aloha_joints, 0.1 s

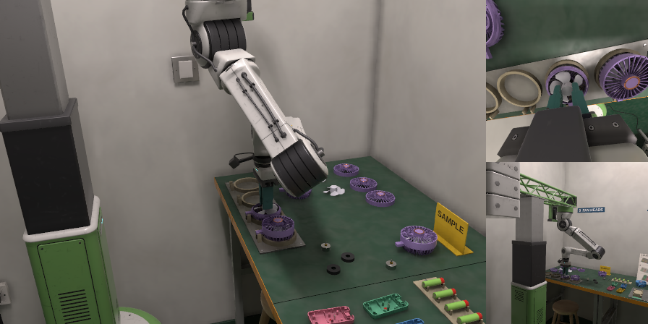R joints 75 57 -137 140 -145 91 -101, 452 54 56, 0 0 -100, -1 -100 0, 21. Torso joints 529. Base. Camera 129 -1095 672, 20 90 -38, 97 -24 -4
[1.310, 0.989, -2.391, 2.439, -2.533, 1.596, -1.759, 0.23, 0.529, 0.000, 0.000, 0.000]

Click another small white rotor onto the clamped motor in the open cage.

[1.307, 0.989, -2.407, 2.418, -2.545, 1.572, -1.760, 0.10, 0.529, 0.000, 0.000, 0.000]
